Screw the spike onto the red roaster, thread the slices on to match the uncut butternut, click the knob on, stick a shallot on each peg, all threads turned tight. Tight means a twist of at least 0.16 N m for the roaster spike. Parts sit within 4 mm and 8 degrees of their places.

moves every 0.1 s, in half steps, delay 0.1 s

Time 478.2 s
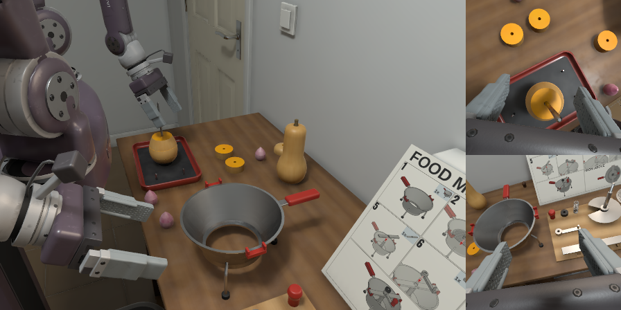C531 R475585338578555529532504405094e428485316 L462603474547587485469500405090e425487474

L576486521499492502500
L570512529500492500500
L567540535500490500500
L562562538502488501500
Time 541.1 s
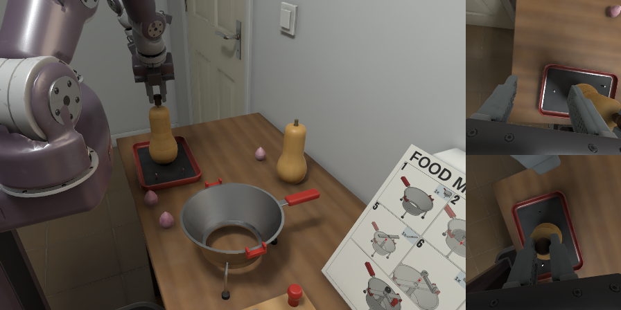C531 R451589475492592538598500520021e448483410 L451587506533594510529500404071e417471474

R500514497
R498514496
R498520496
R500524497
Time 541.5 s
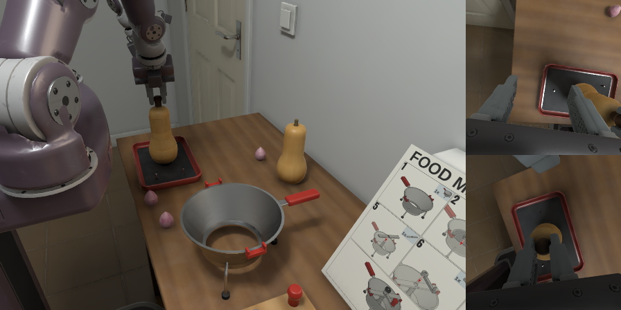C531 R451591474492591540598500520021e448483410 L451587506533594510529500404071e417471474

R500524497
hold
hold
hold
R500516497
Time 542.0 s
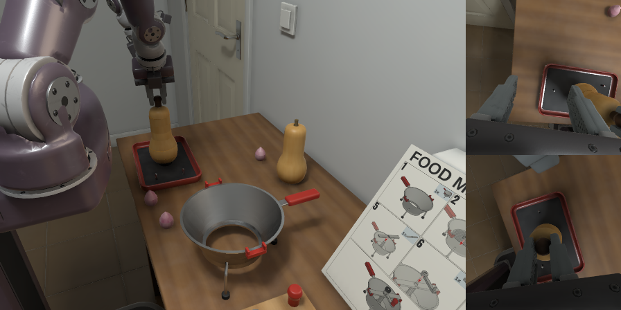C531 R451591475492591540598500520021e448483411 L451587506533594510529500404071e417471475

R500508497
R500502497
R500496497
R500494497
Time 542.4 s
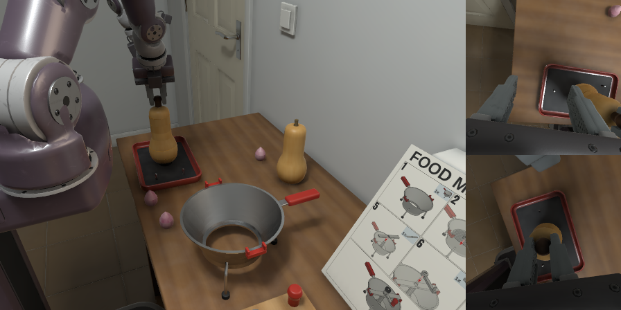C531 R451591474492592539598500520021e448483410 L451587507533594510529500404071e417471474

hold
hold
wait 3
R498500496
hold
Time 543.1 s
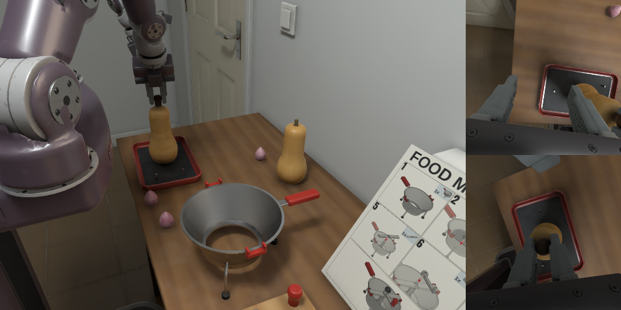C531 R451590475492592539598500520021e448483410 L451587506533594510529500404071e417471474

hold
R498496496
R498494496
R498500496
R498510496
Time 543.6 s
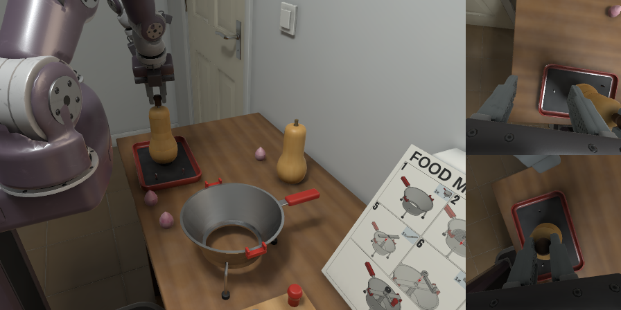C531 R451590474492592539598500520021e448483410 L451587507533594510529500404071e417471474

R498516496
R499520494
R498526496
R498530496
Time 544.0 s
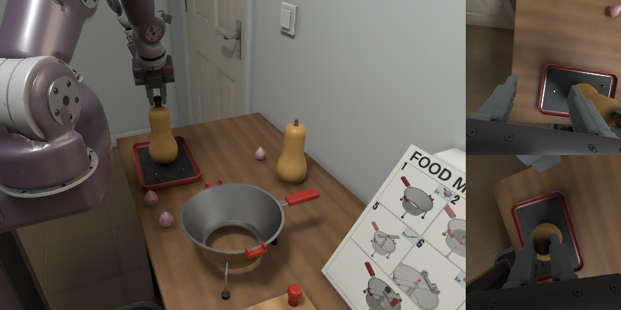C531 R451591475492591540598500520021e448483411 L451587506533594510529500404071e417471474

hold
R499528494494500501500
hold
hold
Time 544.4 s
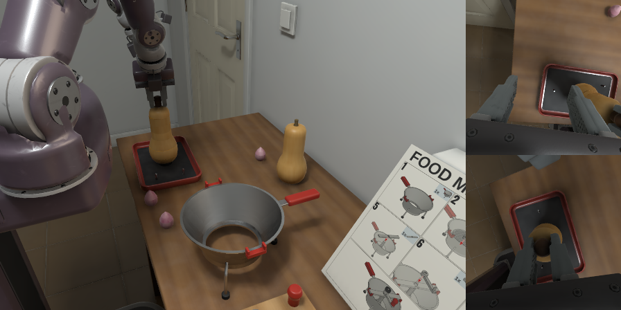C531 R451593475492591540598499520022e448484412 L451587506533594510529500404071e417471474

R498512496
R498506496
R498502496
R498496496
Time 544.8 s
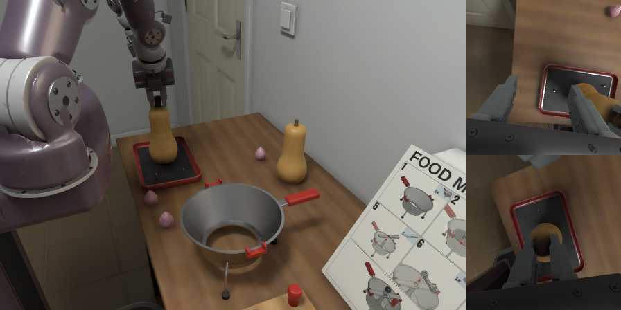C531 R451593475492592539598499520021e448484412 L451587506533594510529500404071e417471474

hold
hold
hold
hold
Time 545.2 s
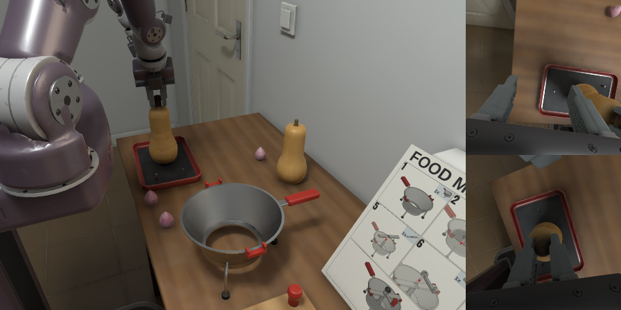C531 R451592474492592538598500520021e448484411 L451587506533594510529500404071e417471474

R498498496
R498496496
hold
R498496496
hold
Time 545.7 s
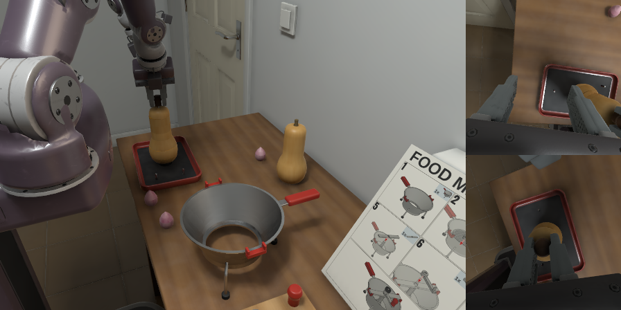C531 R451592474492592538598500520021e448484411 L451587507533594510529500404071e417471474

hold
R498496496
R498494496
hold
hold
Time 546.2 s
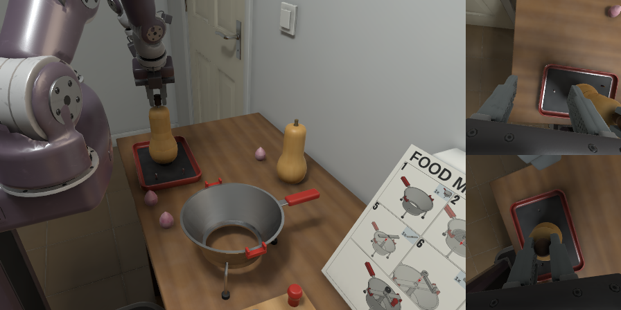C531 R451592474492592538598500520021e448484411 L451587507533594510529500404071e417471474

hold
R498492496
R498486496
R498484496
R498486496
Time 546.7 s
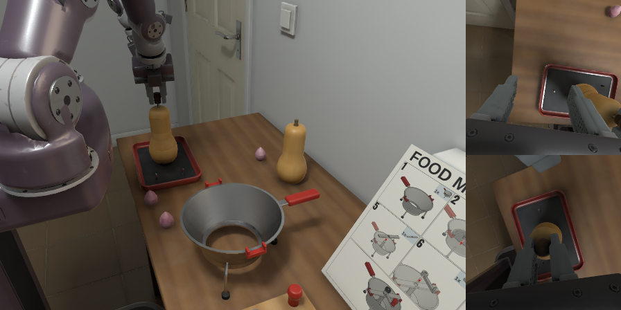C531 R451590474492592538598500520021e448483410 L451587506533594510529500404071e417471474

R498496499
R500508500
R501514498
R500512497
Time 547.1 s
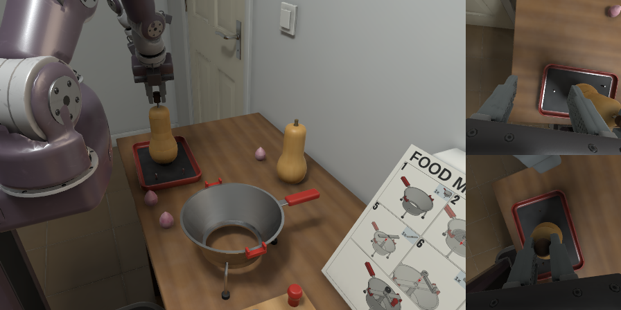C531 R451590474492592538598500520021e448483410 L451587506533594510529500404071e417471474

R498514496
R498516496
R498516496
R498518496
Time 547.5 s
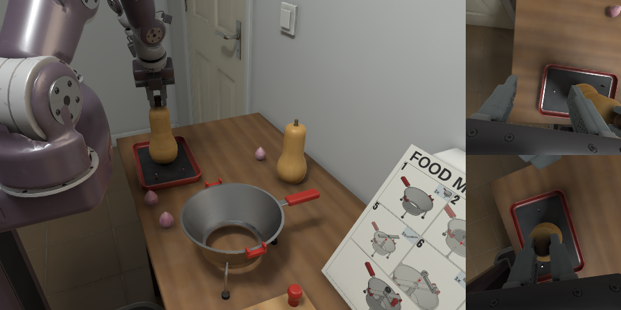C531 R451593475492592539598500520021e448484411 L451587506533594510529500404071e417471474

hold
hold
R498516496
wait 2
R498506496
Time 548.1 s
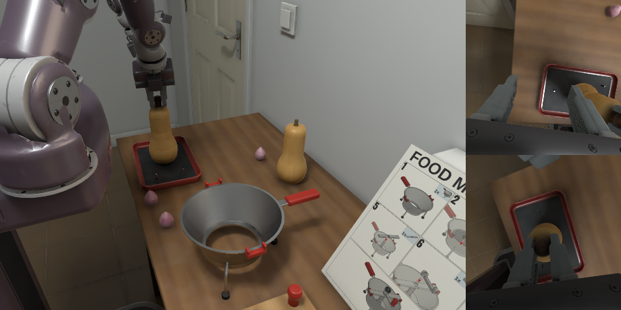C531 R451593475492591540598499520021e448484412 L451587506533594510529500404071e417471474

R498496496
R498494496
hold
hold
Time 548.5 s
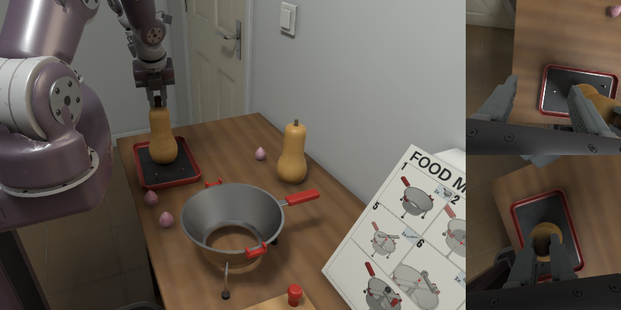C531 R451592475492592538598500520021e448484411 L451587507533594510529500404071e417471474

hold
R498500496
R498502496500500500518
hold
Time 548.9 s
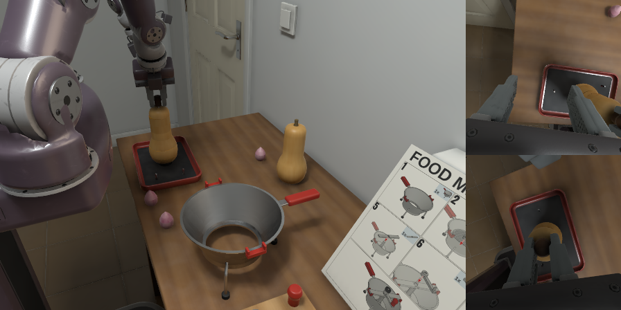C531 R451592474492592538598500520021e448484411 L451587507533594510529500404071e417471474

hold
hold
R498498499
R498488499
R498476499
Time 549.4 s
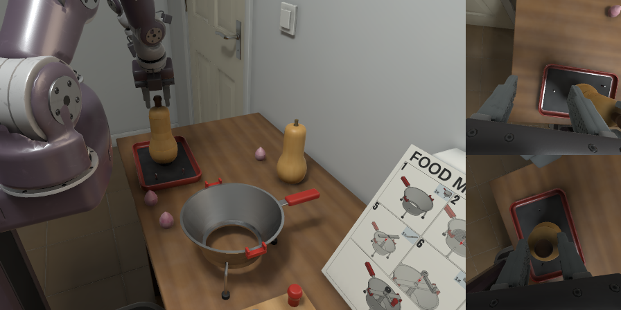C531 R451593474492592538598500520039e448484411 L451587506533594510529500404071e417471474

R500468500
R499466504
R497472513
R496482517
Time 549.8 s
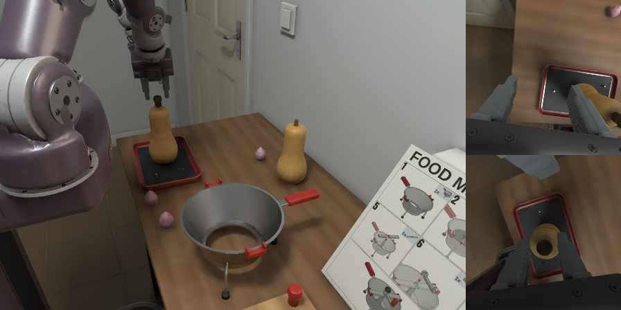C531 R451586475492592538598500520039e447481409 L451587506533594510529500404071e417471474

R498492512
R500496503502500501500
R500498497
R498498496500500500461
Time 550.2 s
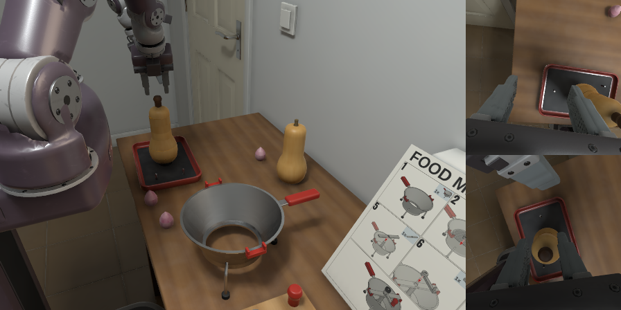C531 R450585478492592538598500520039e447481409 L451587507533594510529500404071e417471474

hold
hold
hold
hold
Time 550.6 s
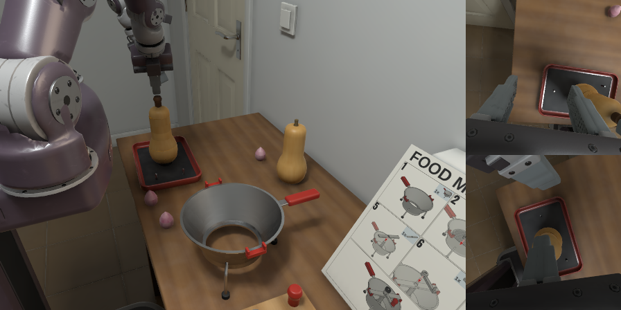C531 R450585478492592538598500520000e447481409 L451587507533594510529500404071e417471474

hold
R501504498
R500508500
R500512500
R498514499
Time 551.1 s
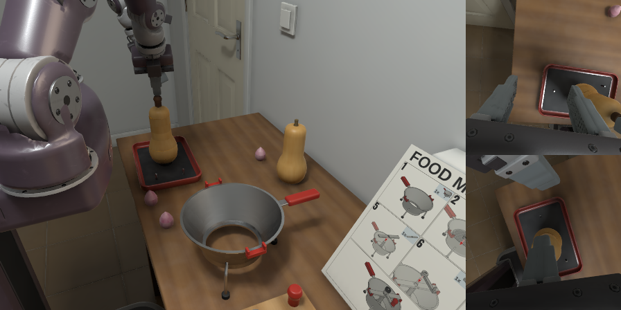C531 R450585478492592538598500520000e447482409 L451587506533594510529500404071e417471474

R498520499
R500524497
hold
hold
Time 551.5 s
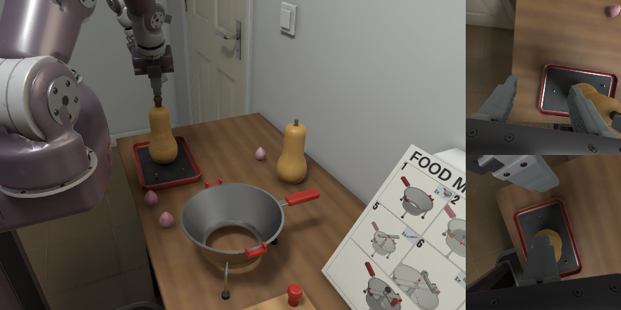C531 R450586478492592539598500520000e447482410 L451587506533594510529500404071e417471474

hold
R498526496
R498528493
R498530493
R498534493
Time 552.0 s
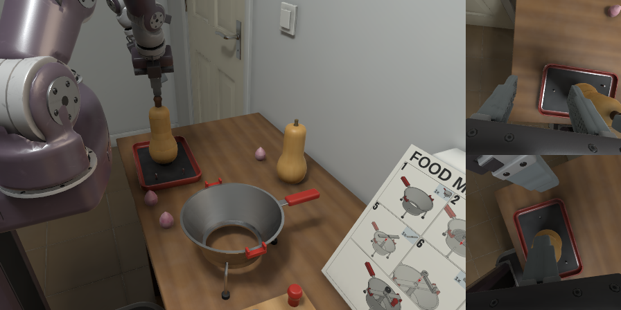C531 R450586478492591540598500520000e447482410 L451587506533594510529500404071e417471475

hold
hold
hold
R498520493
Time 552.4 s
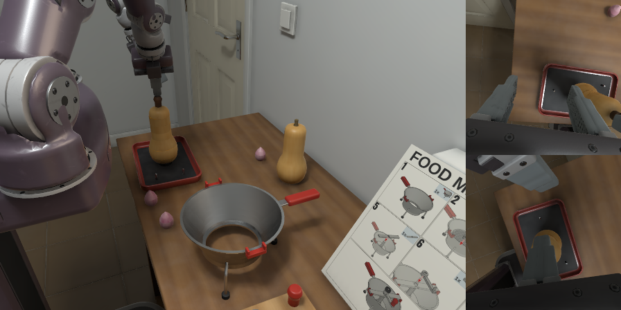C531 R450586478493591540598499520000e447482410 L450587506533594510529500404071e417471475

R498506493
R499494494
R499486494500500500539
R499484494
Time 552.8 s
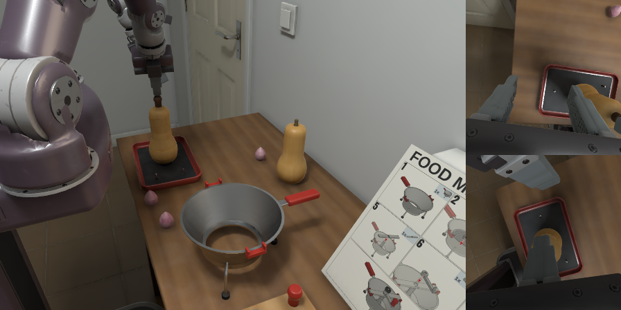C531 R450585478492592538598500520000e447482409 L451587507533594510529500404071e417471474

R498492496500500500500
hold
R500502497
R502508488
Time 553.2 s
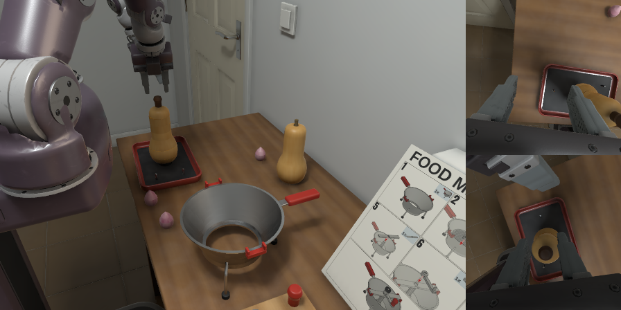C531 R450584478492592538598500520039e447481408 L451587506533594510529500404071e417471474

R502516478
R502524478
R501526486
R500520490
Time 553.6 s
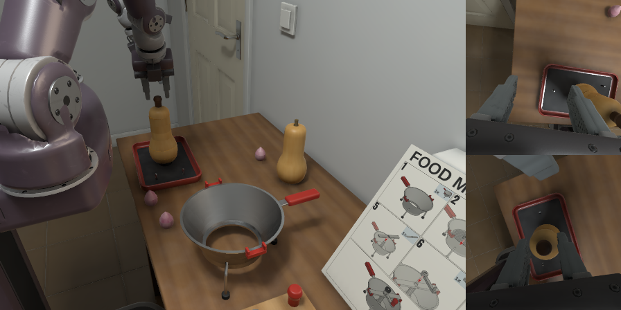C531 R451588475492592539598500520039e447481409 L451587506533594510529500404071e417471474

hold
hold
hold
R497498497500500500461
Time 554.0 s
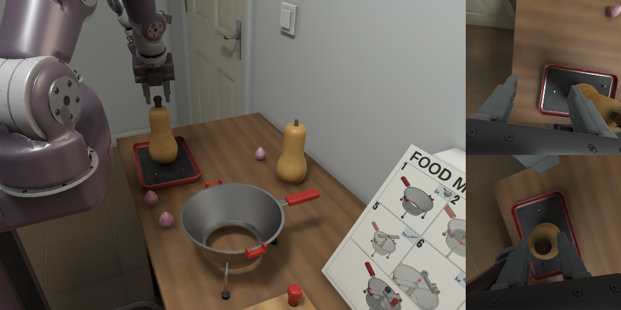C531 R451590474492592539598500520039e448483410 L451587507533594510529500404071e417471474

hold
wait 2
R500498497
R500496497
R500494497
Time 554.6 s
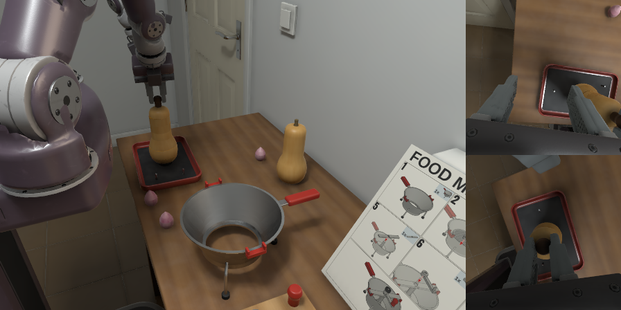C531 R451590474492592538598500520021e448482410 L451587506533594510529500404071e417471474

R500498497
hold
hold
hold
R498486499
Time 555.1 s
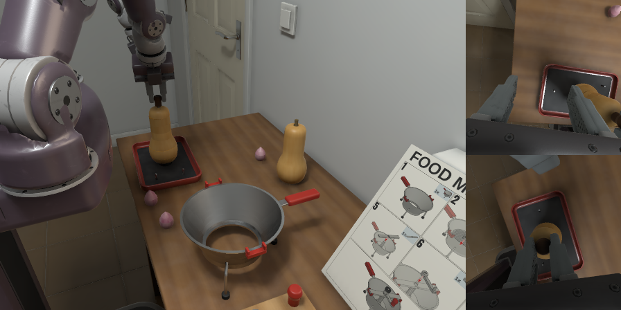C531 R451589474492592538598500520021e448482409 L451587506533594510529500404071e417471474

R498474499
R500466497
R498466496
R500476497
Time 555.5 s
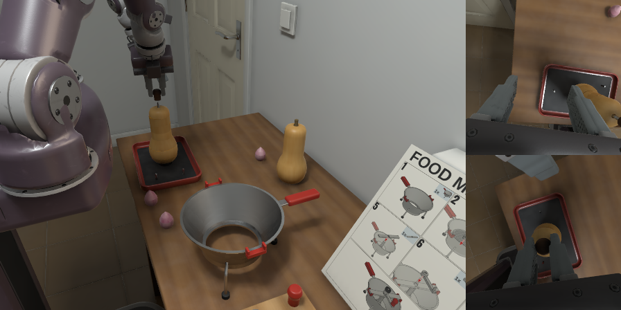C531 R451584474492592539598500520021e447480407 L451587506533594510529500404071e417471474

hold
R498506499
R500516497
R500520497
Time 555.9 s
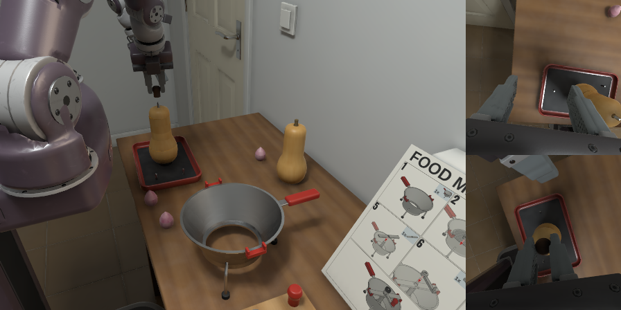C531 R451583474492592538598500520021e447479406 L451587506533594510529500404071e417471474

R500518497
R500516497
R498512496
R498512496
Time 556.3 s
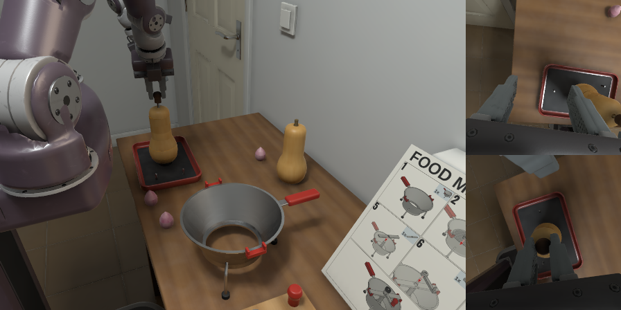C531 R451587474492592538598500520021e447481408 L451587506533594510529500404071e417471474

R500512497
R500514497
R500514497
hold
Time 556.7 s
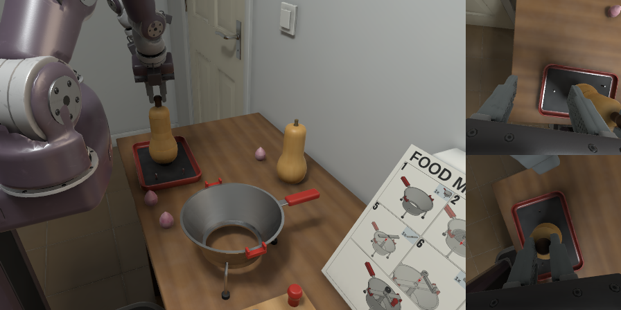C531 R451589474492592539598500520021e448482410 L451587506533594510529500404071e417471474

hold
hold
R498506496
R498502496
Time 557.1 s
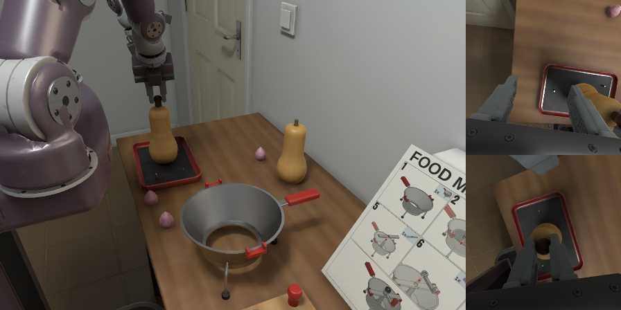C531 R451589474492592539598500520021e448482410 L451587506533594510529500404071e417471474

hold
hold
hold
R500506497
R500512497
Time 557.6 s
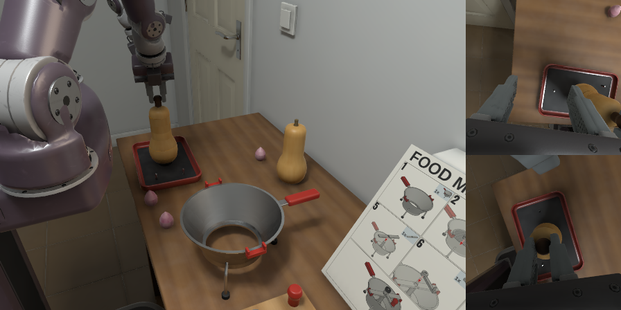C531 R451589474492592539598500520021e448482410 L451587506533594510529500404071e417471474

R498514496
R498518496
hold
hold
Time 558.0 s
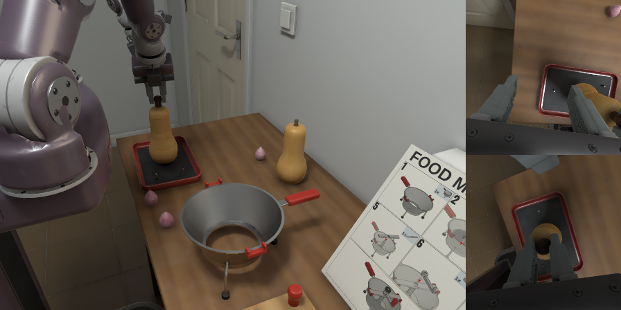C531 R451590474492591540598500520021e448483410 L451587506533594510529500404071e417471474

hold
R500512497
R500508497
R500504497
R500502497
